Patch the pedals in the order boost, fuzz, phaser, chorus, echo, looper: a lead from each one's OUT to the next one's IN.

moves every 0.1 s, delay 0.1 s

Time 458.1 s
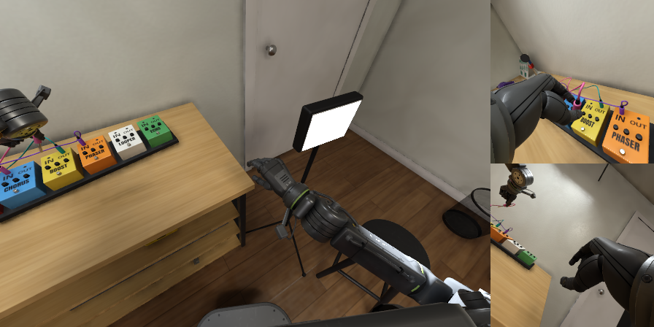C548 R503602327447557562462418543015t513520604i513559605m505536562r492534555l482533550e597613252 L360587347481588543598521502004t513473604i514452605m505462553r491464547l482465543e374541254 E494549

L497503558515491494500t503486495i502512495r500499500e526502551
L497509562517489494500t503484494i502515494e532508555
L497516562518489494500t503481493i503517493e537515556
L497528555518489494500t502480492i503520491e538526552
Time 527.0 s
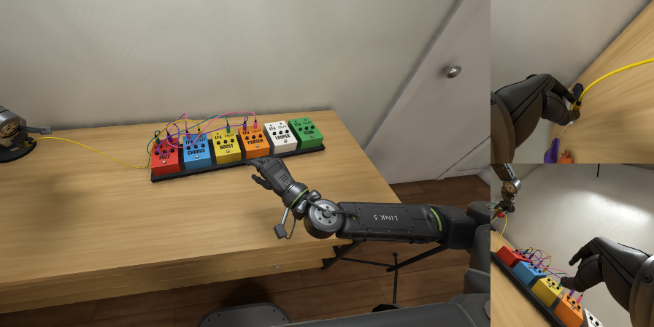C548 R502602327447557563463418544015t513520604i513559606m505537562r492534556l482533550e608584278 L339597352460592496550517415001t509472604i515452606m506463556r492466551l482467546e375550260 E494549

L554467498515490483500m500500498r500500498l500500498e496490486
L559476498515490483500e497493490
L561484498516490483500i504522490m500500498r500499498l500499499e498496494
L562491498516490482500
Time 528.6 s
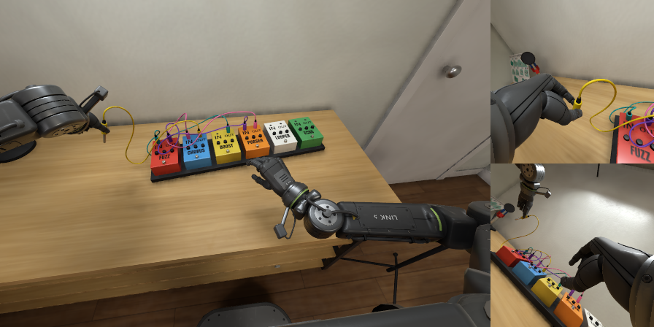C548 R502601327447557563463418544015t513520604i513559606m505537562r492534556l482533550e608584278 L402585352510591541584514447003t513473604i513451606m506462552r492465547l482465543e374546258 E494549

hold
hold
B500499498
B498496490
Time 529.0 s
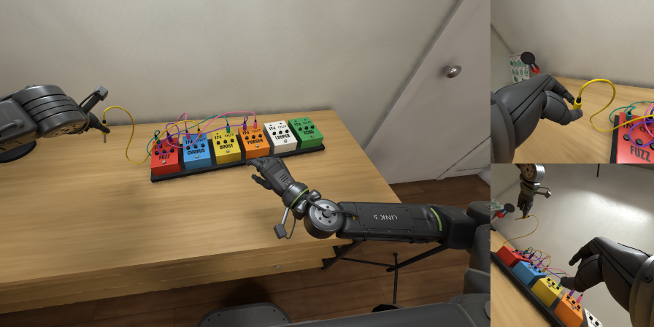C548 R502601327447557563463418544015t513520604i513559606m505537562r492534556l482533550e608584278 L402585352511591541583514447004t514473604i513451606m506462552r491464547l482465542e374546258 E494549

B496491477
Lt501489496 B494486462
B491481450
B489477440
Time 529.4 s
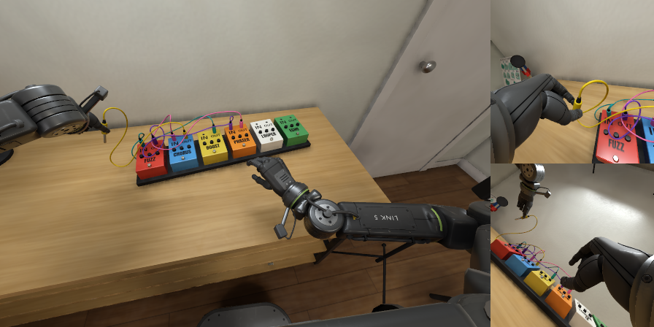C549 R503601327447557563463418544015t513520604i513559606m505537562r492534556l482533550e607584280 L402585352511591541583514447004t514473604i513451606m506462552r491464547l482465542e373546256 E494549

B487474431
B487472425
B486471422
Lt500489497 B486472422
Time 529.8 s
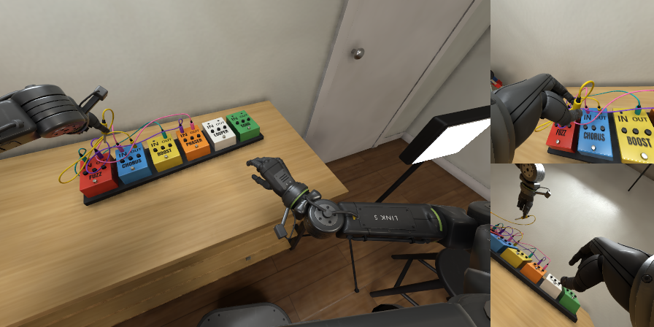C549 R502601327447557563463418544015t513520604i513559606m505537562r492534556l482533550e605584281 L402585352511591541583514447004t514473604i513451606m506462552r491464547l482465542e371546255 E494549

B485473424
B487474429
B488476437
B491480447
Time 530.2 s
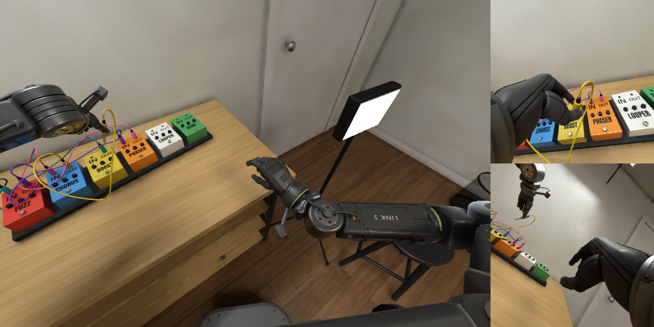C548 R502601327447557563463418544015t513520604i513559606m505537562r492534556l482533550e608584278 L402585352510591541583515447004t513473604i513451606m506462552r491464547l482465542e374546258 E494549

B493484458
B495489471
B497495486
hold
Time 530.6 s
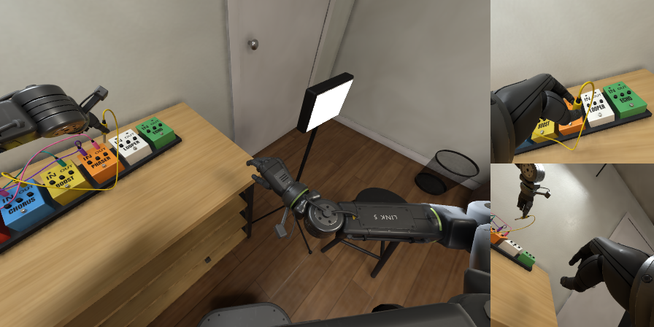C549 R502602327447557563464418544015t513520604i513559606m505537562r492534556l482533550e607584278 L402585352510591541583515447004t513473604i513451606m506462552r491464547l482465542e373546258 E494549

hold
hold
hold
hold
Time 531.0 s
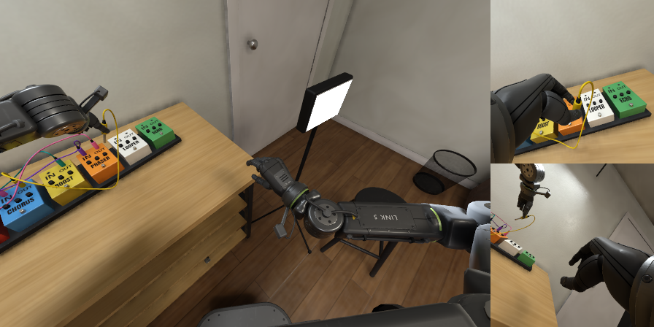C549 R502601327447557563463418544015t513520604i513559606m505537562r492534556l482533550e608584278 L402585352511591541583514447004t513473604i513451606m506462552r491464547l482465542e374546258 E494549

hold
hold
L500499499
hold
hold
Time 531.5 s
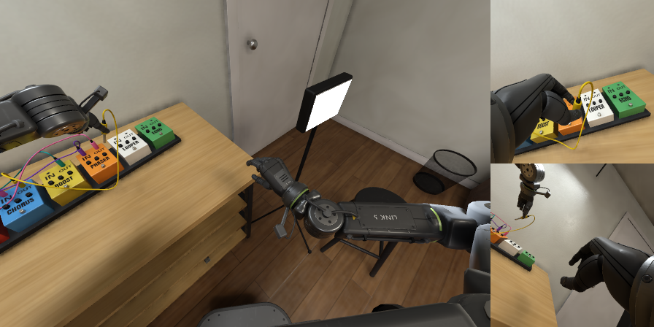C548 R502601327447557563463418544015t513520604i513559606m505537562r492534556l482533550e608584278 L402585352511591541583514447004t513473604i513451606m506462552r491464547l482465542e374546258 E494549

hold
L496505515503499498500
L492512533505497495500
L488519550508495491500
L486522560510494489500t500486495i502513495
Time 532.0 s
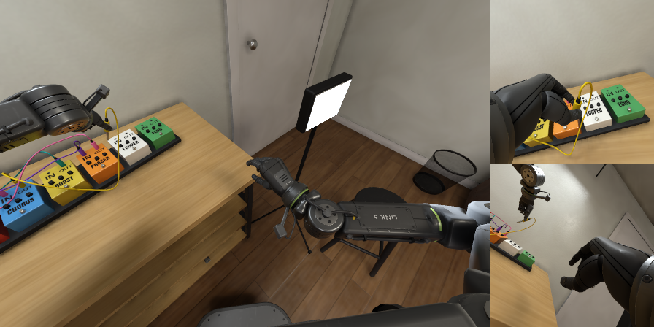C548 R502601327447557563463418544015t513520604i513559606m505537562r492534556l482533550e608584278 L401587359513589544585513449004t513473604i513451606m506462552r491464547l482465542e375547261 E494549

L485523564512493488500t500484494i503515494e522515538
L485525564513493488500t501482493i503518493e526516540
L485526564514493487500t502480492i503520491e531518542
L485527562513493488500t504479492i503522490
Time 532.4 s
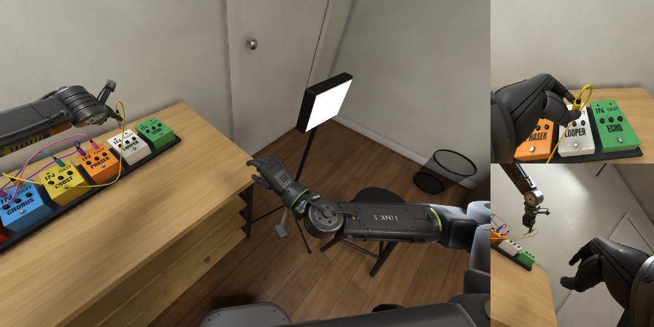C549 R502602327447557563463418544015t513520604i513559606m505537562r492534556l482533550e608584278 L396595380521581555590506456002t510471603i514451606m506462552r491464547l482465542e382551272 E494549

L487526555511494490500t505478491i503523489
L489524546508495493500
L493520531t508479491
L495516519503498498500
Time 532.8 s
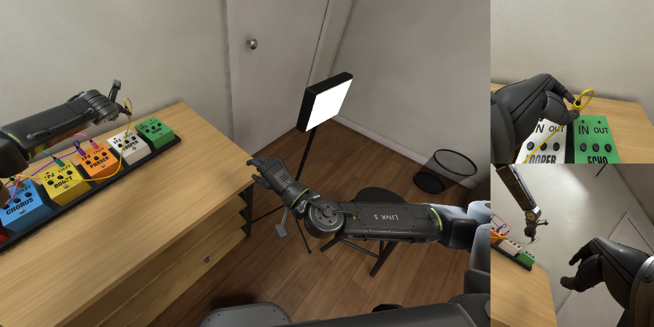C549 R502601326447557563463418544015t513520604i513559606m505537562r492534556l482533550e608584277 L392603398526572565593500462002t508471603i514452606m506462552r491464547l482465542e394558285 E494549

L498511509
L499506503t507481493i504519492
L500503500t505488496i502512495
Lt504490497i502510497
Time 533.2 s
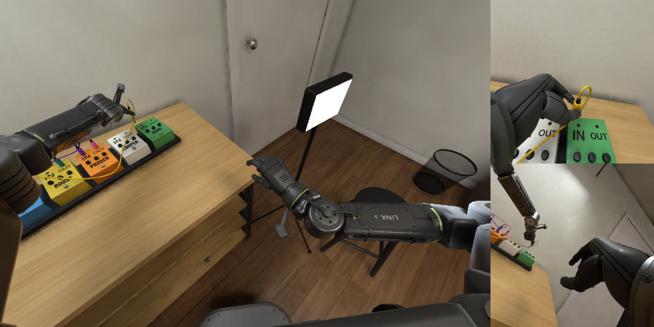C549 R502601326447557563463418544015t513520604i513559606m505537562r492534556l482533550e608584277 L391607402526570566593500463003t512472604i513451606m506462552r491464547l482465542e400562290 E494549

hold
Lt501490497
hold
hold
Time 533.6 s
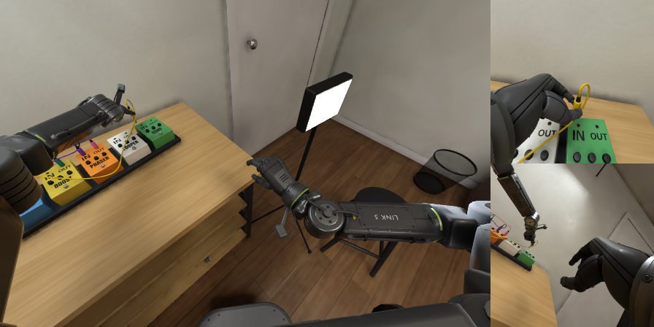C549 R502601327447557563463418544015t513520604i513559606m505537562r492534556l482533550e608584277 L391608402526570566593500463003t514472604i514451606m506462552r491464547l482465542e400563290 E494549

hold
hold
L500499498
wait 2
L504503500502500500500
L508508503503500501500
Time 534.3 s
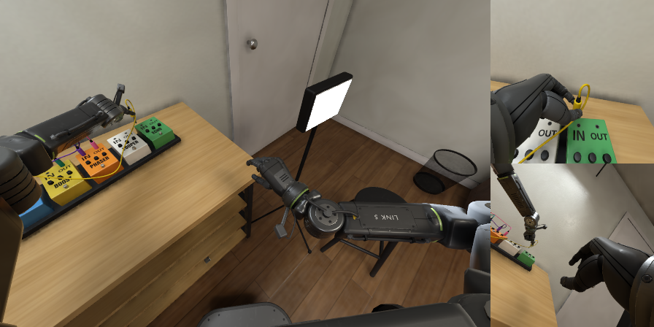C549 R502601327447557563463418544015t513520604i513559606m505537562r492534556l482533550e608584278 L391608402526570566593500463003t514472604i514451606m506462552r491464547l482465542e400563290 E494549

L509513503503500501500
L507515502
L503513500502500500500
L502510499
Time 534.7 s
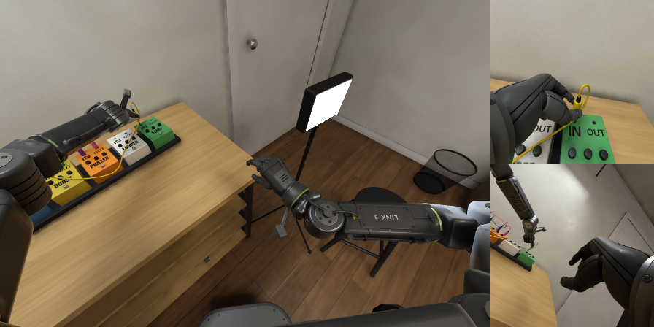C549 R502601327447557563463418544015t513520604i513559606m505537562r492534556l482533550e608584277 L393612403526568568593502463003t514472604i514451606m506462552r491464547l482465542e402565291 E494549

L501506498
L500503498
L500501498
hold
